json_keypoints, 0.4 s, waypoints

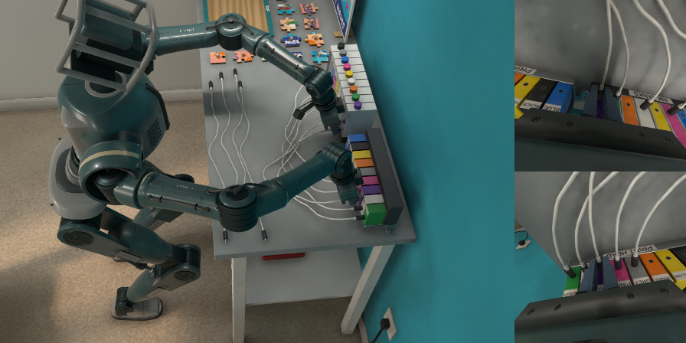R 648 -212 53, 34 0 -94, -1 100 0, 11. L 648 38 53, 35 0 -94, -1 100 0, 11. Base. Camera 261 -1014 1348, 9 57 -81, 99 -11 3
{"right": {"points": [606.4, -211.9, 165.9, 648.0, -227.3, 53.3, 647.5, -196.3, 53.2]}, "left": {"points": [606.3, 37.7, 165.8, 647.6, 53.9, 53.2, 647.8, 22.4, 53.2]}, "base": [0.0, 0.0, 0.000]}

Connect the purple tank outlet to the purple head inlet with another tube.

{"right": {"points": [621.5, -213.9, 164.7, 669.7, -224.1, 54.8, 669.5, -204.1, 54.7]}, "left": {"points": [622.1, 42.4, 164.9, 669.7, 52.8, 54.8, 670.0, 32.3, 54.9]}, "base": [-0.2, 0.0, 0.000]}
